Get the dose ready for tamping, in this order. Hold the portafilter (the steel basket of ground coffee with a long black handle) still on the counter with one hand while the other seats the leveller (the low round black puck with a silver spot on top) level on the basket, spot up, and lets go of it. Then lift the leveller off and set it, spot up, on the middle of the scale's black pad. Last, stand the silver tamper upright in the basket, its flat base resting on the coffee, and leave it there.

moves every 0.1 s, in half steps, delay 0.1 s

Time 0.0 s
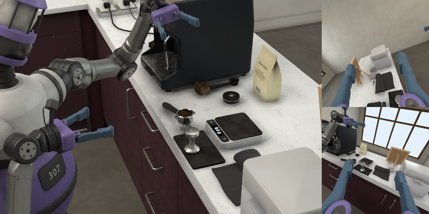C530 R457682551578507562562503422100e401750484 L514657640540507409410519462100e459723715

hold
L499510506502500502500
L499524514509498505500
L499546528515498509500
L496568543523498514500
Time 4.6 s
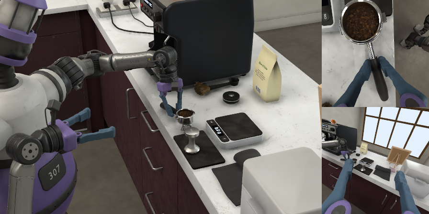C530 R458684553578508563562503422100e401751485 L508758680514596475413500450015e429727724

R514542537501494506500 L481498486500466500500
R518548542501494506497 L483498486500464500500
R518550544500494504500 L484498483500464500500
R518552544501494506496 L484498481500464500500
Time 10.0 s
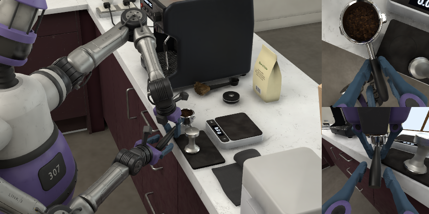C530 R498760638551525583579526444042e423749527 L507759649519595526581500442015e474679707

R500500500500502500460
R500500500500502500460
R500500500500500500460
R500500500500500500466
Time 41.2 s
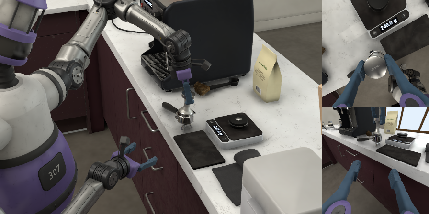C530 R482752611551525582578526443071e409755501 L521733665518598501505500400044e451660714

L490502499500500482500
L488504499500500484500
L492502499501500490500
L498502500500500498500
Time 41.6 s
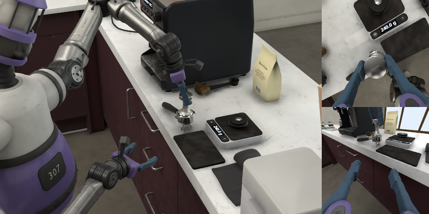C530 R482752611551525582578526443071e409755501 L519734665531595502505500400044e446658715

L500500500
hold
L500502500500500500532
hold
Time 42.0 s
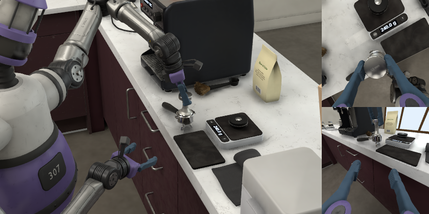C530 R482752611551525582578526443071e409755501 L519734665531595502505500400044e445657715

hold
hold
L498498500
L496488498
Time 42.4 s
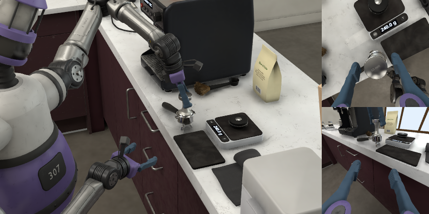C530 R482752611551525582578526443071e409755501 L519734665531595502505500400076e445658715

L492474499
L484452500
L478434500
L476428498
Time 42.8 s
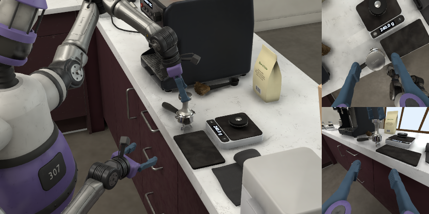C530 R482752611551525582578526443071e409755501 L516726664531595502505500400076e442655715

L478432498
L484448500
L490466501
L496484500
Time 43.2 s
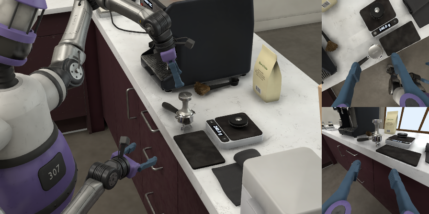C530 R482752611551525582578526443071e409755501 L512712664531595502505500400076e434652715

hold
hold
hold
hold
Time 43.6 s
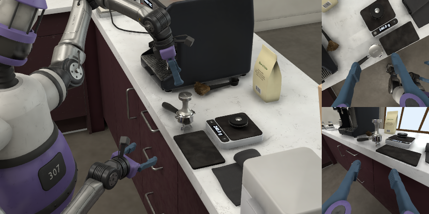C530 R482752611551525582578526443071e409755501 L512711664531595502505500400076e434651715

hold
hold
hold
hold
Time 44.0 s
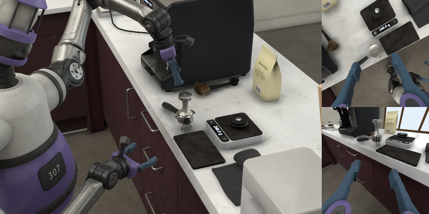C530 R482752611551525582578526443071e409755501 L512711664531595502505500400076e434651715

done
